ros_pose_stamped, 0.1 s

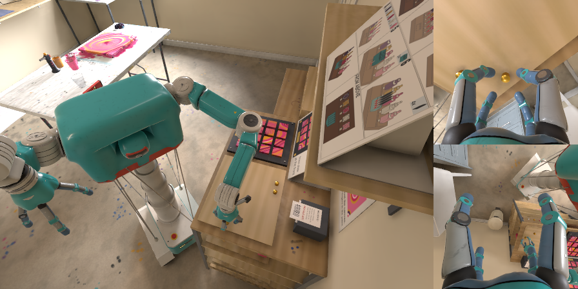R 343 -242 1268, -1 1 -100, 0 100 1, 126, tips 0 -73 123, 72 0 123, 0 72 123, -72 0 123. L 495 172 897, 0 1 -100, 81 58 0, 51, tips 0 32 123, 32 0 123, 0 -32 123, -32 0 123. Base. Camera 775 -26 1781, -55 33 -76, 56 83 -4
right_pose: {position: {x: 0.3428, y: -0.2420, z: 1.2677}, orientation: {x: 0.000, y: -1.000, z: -0.005, w: 0.003}}
right_gripper: {position: 0.1261}
right_thumb: {thumb_x: 0.0000, thumb_y: -0.0726, thumb_z: 0.1232}
right_index: {index_x: 0.0724, index_y: 0.0000, index_z: 0.1233}
right_middle: {middle_x: 0.0000, middle_y: 0.0724, middle_z: 0.1233}
right_ring: {ring_x: -0.0724, ring_y: 0.0000, ring_z: 0.1233}
left_pose: {position: {x: 0.4950, y: 0.1719, z: 0.8968}, orientation: {x: -0.457, y: -0.890, z: -0.001, w: 0.003}}
left_gripper: {position: 0.0510}
left_thumb: {thumb_x: 0.0000, thumb_y: 0.0321, thumb_z: 0.1227}
left_index: {index_x: 0.0324, index_y: 0.0000, index_z: 0.1230}
left_middle: {middle_x: 0.0000, middle_y: -0.0322, middle_z: 0.1228}
left_ring: {ring_x: -0.0322, ring_y: 0.0000, ring_z: 0.1227}
base: {forward: 0.0000, left: 0.0000, turn_left: 0.000}

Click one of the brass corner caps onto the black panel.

right_pose: {position: {x: 0.3427, y: -0.2420, z: 1.2677}, orientation: {x: 0.000, y: -1.000, z: -0.005, w: 0.002}}
left_pose: {position: {x: 0.4949, y: 0.1716, z: 0.8944}, orientation: {x: -0.457, y: -0.890, z: -0.001, w: 0.003}}
left_gripper: {position: 0.0409}
left_thumb: {thumb_x: 0.0000, thumb_y: 0.0251, thumb_z: 0.1227}
left_index: {index_x: 0.0244, index_y: 0.0000, index_z: 0.1230}
left_middle: {middle_x: 0.0000, middle_y: -0.0242, middle_z: 0.1228}
left_ring: {ring_x: -0.0252, ring_y: 0.0000, ring_z: 0.1227}
base: {forward: 0.0000, left: 0.0001, turn_left: 0.000}
